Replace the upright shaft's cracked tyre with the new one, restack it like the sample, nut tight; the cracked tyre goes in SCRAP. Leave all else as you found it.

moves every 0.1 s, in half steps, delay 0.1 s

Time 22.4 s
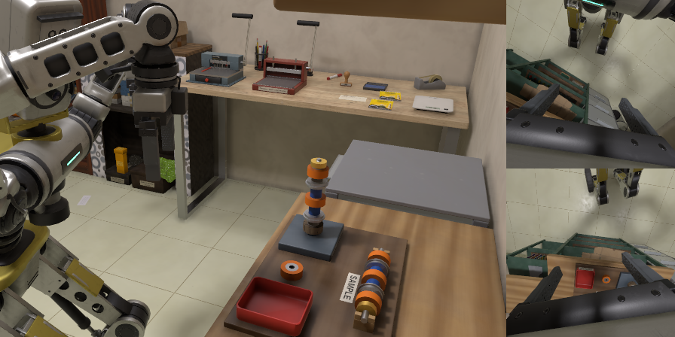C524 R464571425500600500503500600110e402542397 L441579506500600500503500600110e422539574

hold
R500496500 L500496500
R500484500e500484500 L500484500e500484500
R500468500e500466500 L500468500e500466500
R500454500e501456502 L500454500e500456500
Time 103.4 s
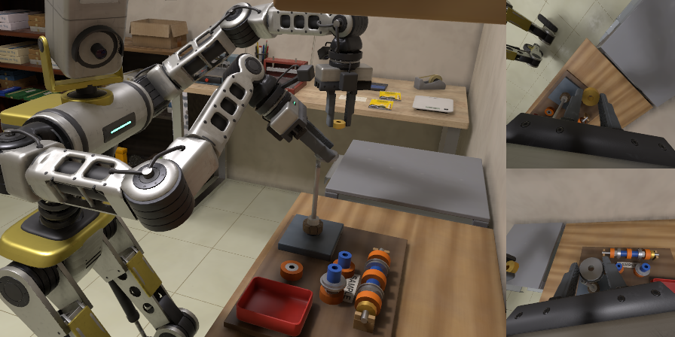C524 R540580450576565492489500401044e465576396 L549578494500600500599500514029e495531542

R522572447
R518576455
R517580459
R514582462
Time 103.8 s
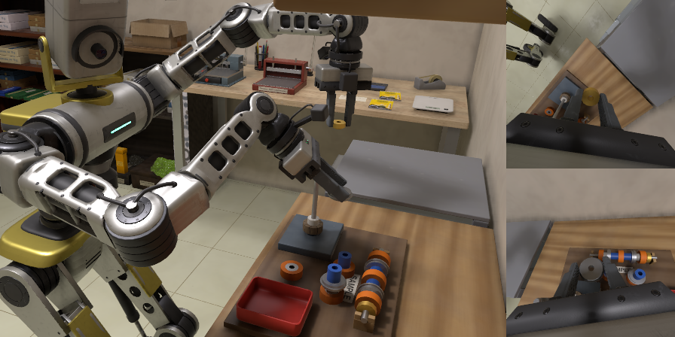C524 R545596439576564491489500401044e460585389 L549578494500600500599500514029e495531542

R513580466
R510572477
R506556487
R501540496
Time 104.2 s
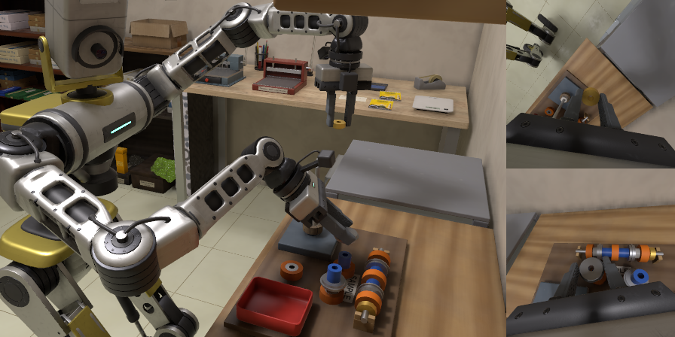C524 R547612433576564492489500401044e456593387 L549578494500600500599500514029e495531542

R498526499
R498514499
hold
hold
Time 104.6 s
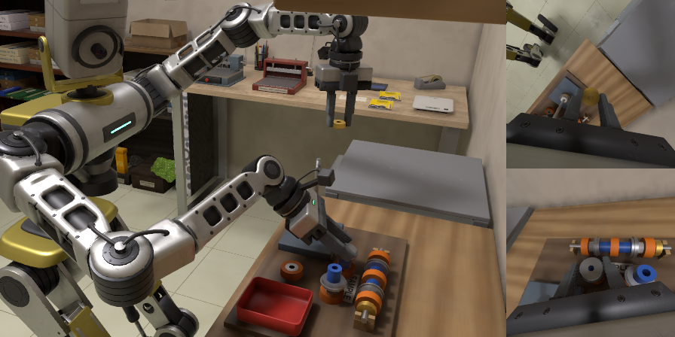C524 R547617432576564491489500401044e455595387 L549578494500600500599500514029e495531542

hold
R500498500500500500514
hold
hold
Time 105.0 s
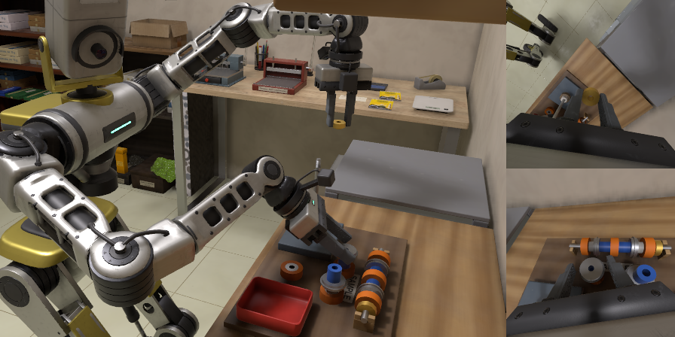C524 R547617432576564491489500401058e455595387 L549578494500600500599500514029e495531542

hold
R497494500
R490482502
R474472509
R451468524
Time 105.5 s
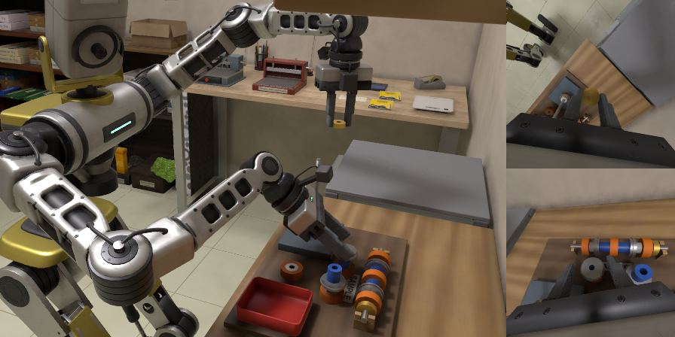C524 R545614433576564492489500401058e455594386 L549578494500600500599500514029e495531542

R434476543
R429490561
R432504576e520502525
R440506585
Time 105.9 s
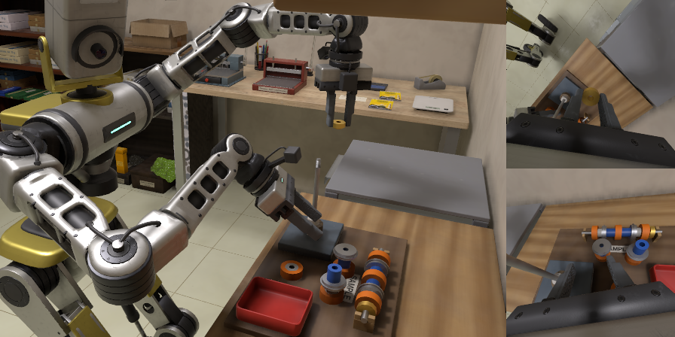C524 R530611445576564492489500401058e457594388 L549578494500600500599500514029e495531542

R464510582
R498518570
R529524546e527486539
R548522518e517478520
